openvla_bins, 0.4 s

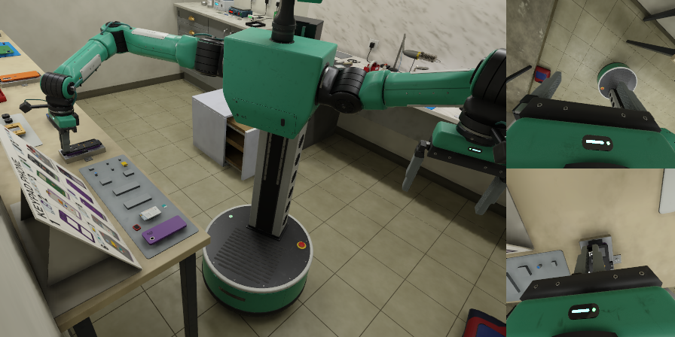R -628 -73 1050, -19 85 49, -68 -47 56, 8. L 336 46 554, -9 81 58, -90 -31 30, 110. Base. Camera 1521, 9 -81 -58

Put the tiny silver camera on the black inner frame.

128 130 129 125 125 131 17 128 128 128 128 128 128 255 128 128 128
